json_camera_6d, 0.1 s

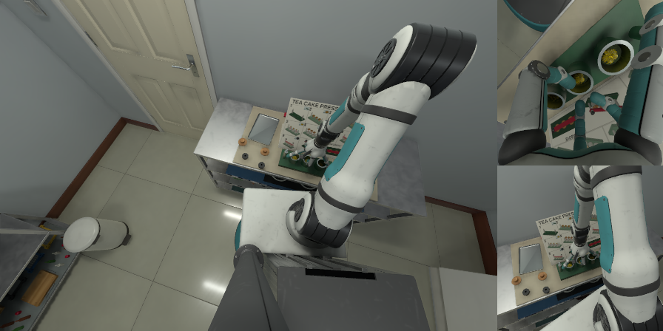R 331 -43 908, 0 40 92, 33 -86 38, 33, tips 0 -25 132, 111 -36 131, 15 20 133, -14 20 132, -110 -36 132. Base. Camera 920, 0 -40 -92
{"arm": {"position": [0.331, -0.043, 0.908], "rotation": [-0.942, -0.305, 0.137, 0.335, -0.863, 0.378], "gripper": 0.033, "thumb": [0.000, -0.025, 0.132], "index": [0.111, -0.036, 0.131], "middle": [0.015, 0.020, 0.133], "ring": [-0.014, 0.020, 0.132], "little": [-0.110, -0.036, 0.132]}, "base": [0.000, 0.000, 0.000]}

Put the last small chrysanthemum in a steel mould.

{"arm": {"position": [0.333, -0.056, 0.875], "rotation": [-0.941, -0.308, 0.138, 0.338, -0.861, 0.379], "gripper": 0.034, "thumb": [0.000, -0.025, 0.132], "index": [0.113, -0.037, 0.129], "middle": [0.014, 0.019, 0.133], "ring": [-0.014, 0.020, 0.132], "little": [-0.113, -0.036, 0.129]}, "base": [0.000, 0.000, 0.000]}
